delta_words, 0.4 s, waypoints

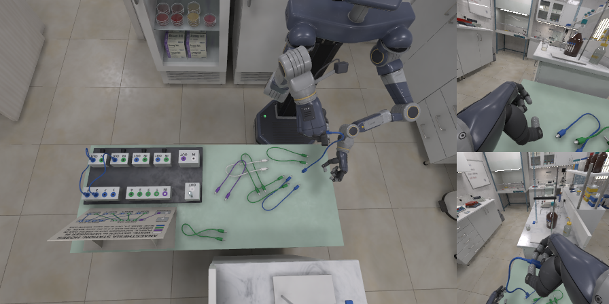R 320 629 300, 64 77 -7, -11 0 -99, 2, tips 18 34 106, 18 57 108, 7 45 63, -10 43 56, -22 42 51. L 523 1102 307, -64 64 -42, -46 12 88, 17, tips 17 -25 107, 17 -69 108, 6 -44 74, -10 -40 66, -22 -39 59. Base. Camera 1963, 4 93 36, 100 -4 0

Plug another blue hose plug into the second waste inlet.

R right 35 down 10 near 23 ccw 2 tipleft 2 close 2t501507496i502492496m500500500r500499500l500500500 L right 46 down 30 near 66 tipaway 5 cw 11 tipleft 4 close 1t500500500i500500500m500500500r500500499l500500500 B500500500
